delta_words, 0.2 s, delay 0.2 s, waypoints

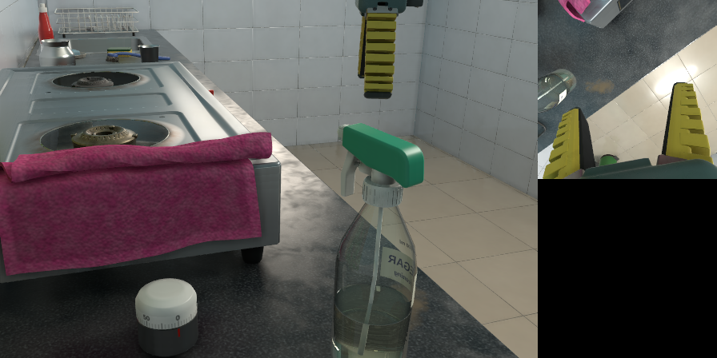R 127 139 671, 0 100 0, 9 0 100, 92. Base. Camera 375, 0 36 93, 100 -1 0

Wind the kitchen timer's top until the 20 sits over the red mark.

R right 0 tipaway 0 B456605385
